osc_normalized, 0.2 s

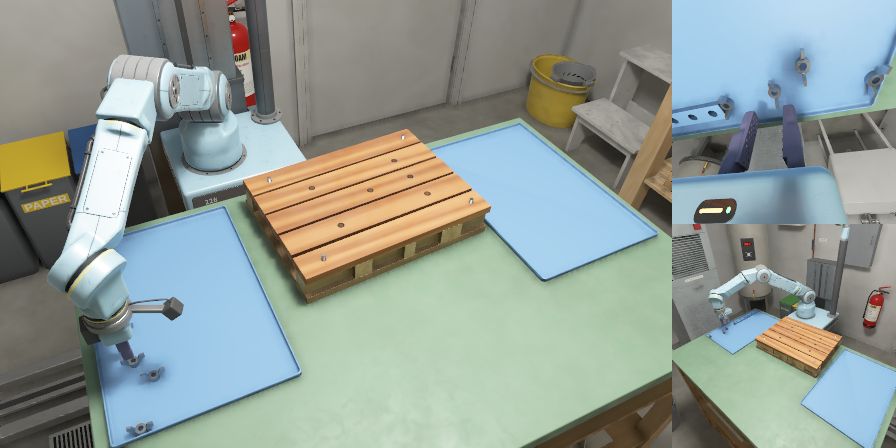R 646 -289 64, 0 1 -100, 100 0 0, 30. Base. Camera 1234 -187 821, -66 30 -69, 41 91 0

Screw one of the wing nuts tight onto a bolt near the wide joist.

[-0.003, 0.001, -0.031, 0.000, 0.000, 0.000, 0.17, 0.000, 0.000, 0.000]
